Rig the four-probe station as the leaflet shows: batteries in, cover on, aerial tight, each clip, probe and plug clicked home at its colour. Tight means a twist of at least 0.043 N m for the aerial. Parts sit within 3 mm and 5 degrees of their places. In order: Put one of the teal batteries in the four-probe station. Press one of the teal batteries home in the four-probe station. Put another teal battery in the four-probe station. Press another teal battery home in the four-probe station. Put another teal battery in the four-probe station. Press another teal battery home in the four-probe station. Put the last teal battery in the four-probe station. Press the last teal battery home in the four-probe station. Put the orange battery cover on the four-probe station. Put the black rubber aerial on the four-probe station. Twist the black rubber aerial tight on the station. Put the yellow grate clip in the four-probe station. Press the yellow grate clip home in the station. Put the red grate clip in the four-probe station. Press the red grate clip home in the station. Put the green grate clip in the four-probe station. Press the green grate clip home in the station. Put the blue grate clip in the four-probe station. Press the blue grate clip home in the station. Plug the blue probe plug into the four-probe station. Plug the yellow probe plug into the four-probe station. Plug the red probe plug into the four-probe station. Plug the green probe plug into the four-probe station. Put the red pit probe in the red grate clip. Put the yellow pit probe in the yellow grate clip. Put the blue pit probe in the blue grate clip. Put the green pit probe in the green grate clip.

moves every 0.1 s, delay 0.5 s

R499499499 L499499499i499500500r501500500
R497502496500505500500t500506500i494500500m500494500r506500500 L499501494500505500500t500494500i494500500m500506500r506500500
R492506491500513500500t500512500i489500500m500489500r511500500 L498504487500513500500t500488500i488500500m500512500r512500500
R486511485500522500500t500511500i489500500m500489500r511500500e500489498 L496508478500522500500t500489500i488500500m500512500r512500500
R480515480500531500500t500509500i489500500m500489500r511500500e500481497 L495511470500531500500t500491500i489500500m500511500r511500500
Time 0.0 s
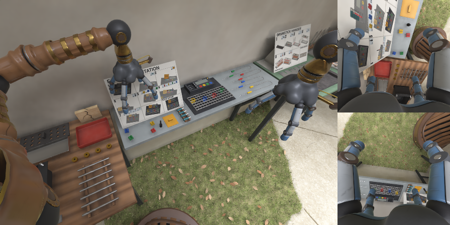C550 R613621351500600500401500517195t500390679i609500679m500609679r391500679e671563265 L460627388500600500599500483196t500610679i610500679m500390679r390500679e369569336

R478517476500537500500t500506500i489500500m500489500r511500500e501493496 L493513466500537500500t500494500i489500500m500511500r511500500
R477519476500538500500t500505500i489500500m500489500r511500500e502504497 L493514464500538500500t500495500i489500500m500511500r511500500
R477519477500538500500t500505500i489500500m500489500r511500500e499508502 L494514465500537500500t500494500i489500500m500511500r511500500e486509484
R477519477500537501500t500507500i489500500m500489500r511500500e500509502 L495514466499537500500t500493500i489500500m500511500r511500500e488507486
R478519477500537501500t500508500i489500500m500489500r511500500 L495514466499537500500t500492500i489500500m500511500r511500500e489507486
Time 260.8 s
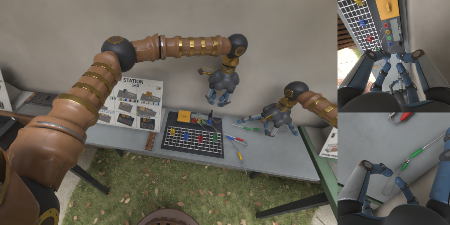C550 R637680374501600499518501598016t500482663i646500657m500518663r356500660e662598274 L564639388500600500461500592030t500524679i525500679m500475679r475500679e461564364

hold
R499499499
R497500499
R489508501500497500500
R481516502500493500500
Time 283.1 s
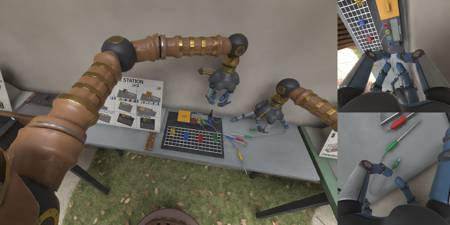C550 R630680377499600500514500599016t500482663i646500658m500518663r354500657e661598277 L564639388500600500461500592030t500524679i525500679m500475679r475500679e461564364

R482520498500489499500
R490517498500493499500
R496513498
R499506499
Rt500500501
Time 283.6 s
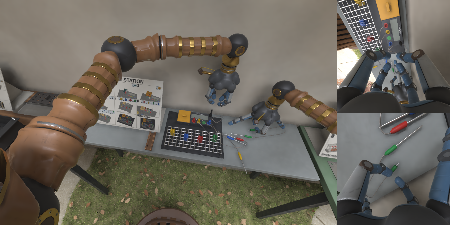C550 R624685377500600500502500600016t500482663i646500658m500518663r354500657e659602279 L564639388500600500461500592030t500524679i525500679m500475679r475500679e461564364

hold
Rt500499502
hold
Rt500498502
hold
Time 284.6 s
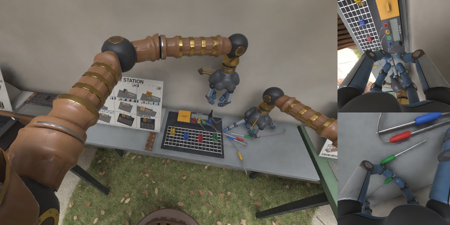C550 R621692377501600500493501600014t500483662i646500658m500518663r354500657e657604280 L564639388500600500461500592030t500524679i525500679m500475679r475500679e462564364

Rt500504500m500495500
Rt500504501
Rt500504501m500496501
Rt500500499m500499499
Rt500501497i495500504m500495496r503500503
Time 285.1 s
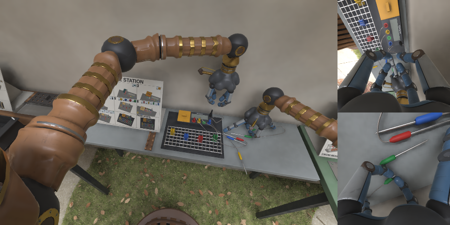C550 R621692377500600500493500600006t500487662i646500658m500513662r354500657e657604280 L564639388500600500461500592030t500524679i525500679m500475679r475500679e462564364

Rt500502496i493500506m500494494r508500507
Rt500503498i492500506m500495496r509500508
Ri492500506r509500507
Ri492500506r509500507
Ri492500506m500496498
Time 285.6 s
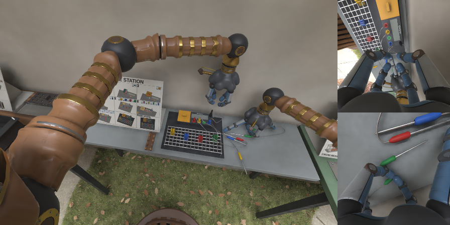C550 R621692377501600501494500600000t500491663i646500658m500510663r354500658e657605280 L564639388500600500461500592030t500524679i525500679m500475679r475500679e462564364

Ri492500506
Ri492500505r504500503
Ri492500505
Rt500502498i492500505m500496497r504500503
R499502499500500500500i492500505r505500504
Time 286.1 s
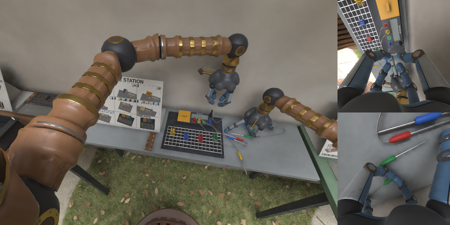C550 R621692377500600501494499600000t500491662i638500664m500509661r363500665e657605280 L564639388500600500461500592030t500524679i525500679m500475679r475500679e462564364

R499501499t500504498i492500505m500494496e499498504
R499498499t500504497i492500505m500493495r503500502
R499495499t500505497i492500505
R499493499m500492494r501500500
R499491499t500506496i494500504m500491493r502500501
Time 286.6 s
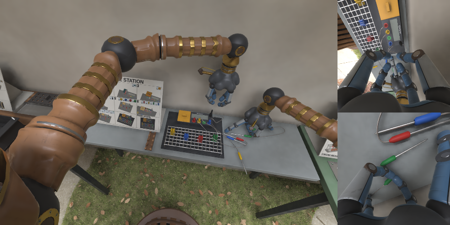C550 R621692377500600501494499600000t500492661i635500666m500508661r364500666e658605280 L564639388500600500461500592030t500524679i525500679m500475679r475500679e462564364

R499488499i496500503m500490492r503500502
R498484499t500506495i496500502r506500504
R499478499t500504497i498500501m500493495r505500503
R499472499t500501499i503500498m500497498r501500500
R499471500i507500496r497500498e503485504
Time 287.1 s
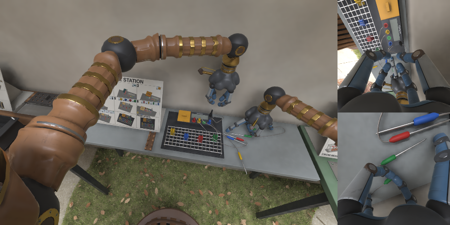C550 R621690376500600500494500600000t500492662i627500671m500508662r368500668e658602279 L564639388500600500461500592030t500524679i525500679m500475679r475500679e461564364

R499475499i509500495r495500496e502485505
R499485499i507500496r495500497
Ri505500497r496500497
hold
hold
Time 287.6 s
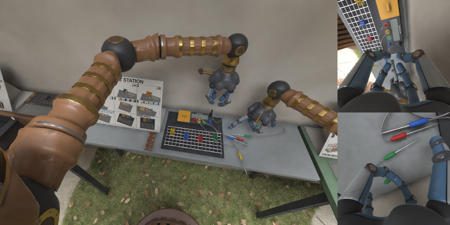C550 R621679376500600501494499600000t500493661i625500672m500507661r373500671e660597279 L564639388500600500461500592030t500524679i525500679m500475679r475500679e461564364

hold
Ri501500499r498500499
hold
hold
R499507499
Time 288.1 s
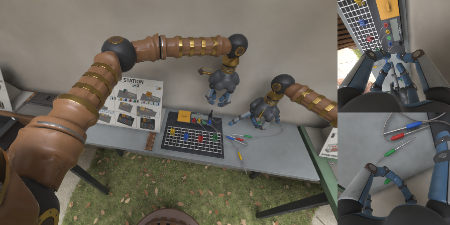C550 R621674376500600500494500600000t500493661i634500667m500507661r366500667e661595280 L564639388500600500461500592030t500524679i525500679m500475679r475500679e461564364

R499516499
R499521499
R499522499500500500500
R499522498
R499520499e495509504
R499515499
R499509499
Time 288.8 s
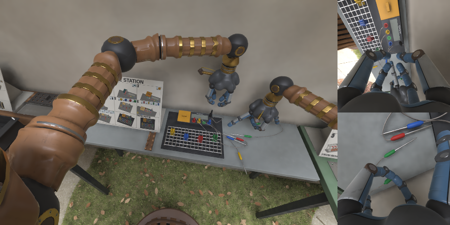C550 R621679377500600500494500600000t500493661i635500666m500507661r364500666e660598280 L564639388500600500461500592030t500524679i525500679m500475679r475500679e462564364

R499506499
R499506499
hold
R499500499
hold
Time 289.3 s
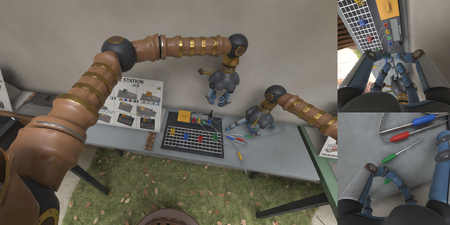C550 R621690376500600500494500600000t500493661i635500666m500507661r364500666e658603280 L564639388500600500461500592030t500524679i525500679m500475679r475500679e461564364

hold
hold
Rt500501500m500499500
Rt500499500m500501500
Rt500498500m500502500
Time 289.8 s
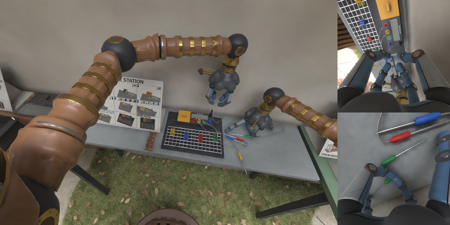C550 R621692376500600500494500600000t500493661i635500666m500507661r364500666e658604280 L564639388500600500461500592030t500524679i525500679m500475679r475500679e462564364

Rt500497500m500503500
Rt500497500m500503500
Rt500494500i502500499m500506500r498500499
Rt500493501i506500495m500507501r494500495
Ri507500494m500506501r494500495
Rt500496502i509500493r494500495
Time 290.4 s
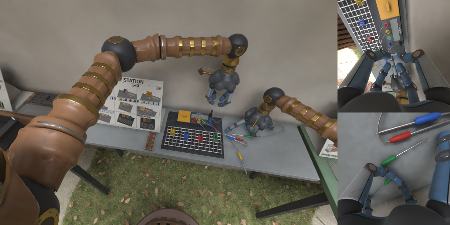C550 R621692376500600500494500600000t500491661i635500666m500508661r364500666e658604280 L564639388500600500461500592030t500524679i525500679m500475679r475500679e462564364

R499498499t500496502i506500495m500502501r493500494
R503493500500500500500r492500493
R508487501r496500496
R514480501t500501500r498500498
R516476501
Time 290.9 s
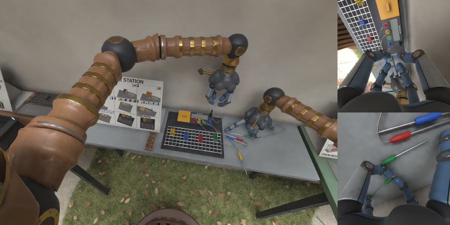C550 R621692376500600500494500600012t500484662i641500661m500516662r361500664e658604280 L564639388500600500461500592030t500524679i525500679m500475679r475500679e462564364

R514478501e504486502
R511483501
R506490500
hold
hold
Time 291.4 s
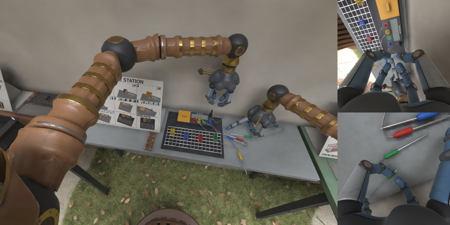C550 R626686377500600500494500600016t500482663i646500658m500517663r354500658e660600278 L564639388500600500461500592030t500524679i525500679m500475679r475500679e461564364

hold
R489507498500499500500
R479516497500498500500
R477522497500497499500
R483521497
R490517498
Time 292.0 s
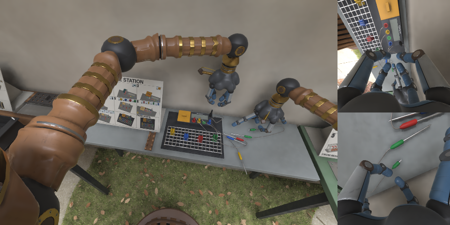C550 R630680378500600500494500600015t500482663i646500658m500517663r354500657e661597278 L564639388500600500461500592030t500524679i525500679m500475679r475500679e461564364

R496513499e495506505
R498506499
hold
hold
hold
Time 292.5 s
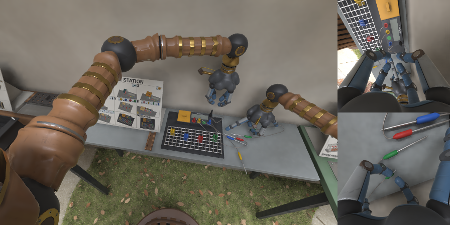C550 R622690376500600500490500600015t500482663i646500658m500517663r354500657e658603280 L564639388500600500461500592030t500524679i525500679m500475679r475500679e462564364

Rt500505500m500495500
hold
Rt500505500
Rt500505500m500495500
Rt500505500m500495500
Rt500505500m500495500
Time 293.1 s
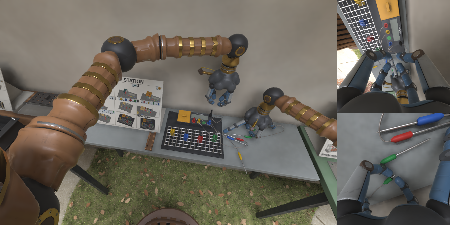C550 R621692377500600500490500600013t500484663i646500658m500516663r354500657e657603280 L564639388500600500461500592030t500524679i525500679m500475679r475500679e462564364

R499500499t500500499m500499499
Rt500501497i497500503m500496496r503500503
Rt500503496i492500506m500494494r507500506
Rm500495496
Rt500503498i492500506r508500506
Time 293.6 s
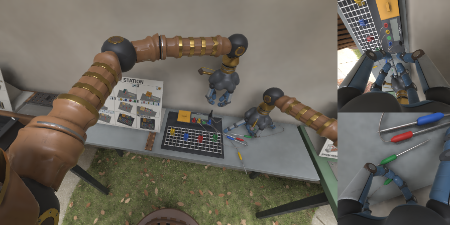C550 R621692377500600500490500600000t500491663i646500658m500510663r354500657e658603280 L564639388500600500461500592030t500524679i525500679m500475679r475500679e462564364

Rt500502499i492500506m500497498r508500506
Ri492500506r508500506
Ri492500505r508500506
Ri492500505r508500506
Ri492500505r506500504
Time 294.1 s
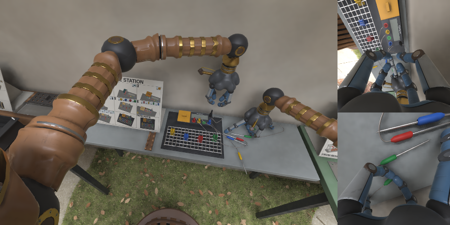C550 R621693377500600500490500600000t500491662i639500663m500509661r361500663e657604280 L564639388500600500461500592030t500524679i525500679m500475679r475500679e462564364

Rt500502499m500496498
Ri492500505r506500504
Rr508500505
Rt500503498i492500505
R499500499t500505497m500493495
